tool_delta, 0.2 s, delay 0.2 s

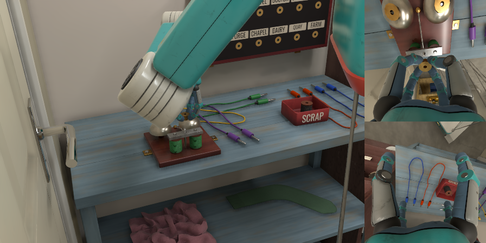R 511 343 961, 0 100 0, -98 0 22, 126, tips 0 -73 123, 72 0 123, 0 72 123, -72 0 123. L -15 410 841, 1 100 -1, 56 0 83, 17, tips 0 15 122, 15 0 122, 0 -16 122, -15 0 122. Base. Camera 1324, -2 45 89, 100 5 0

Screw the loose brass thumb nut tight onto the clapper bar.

L503500500500500498485t500484491i478500487m500522487r523500486 B500500500
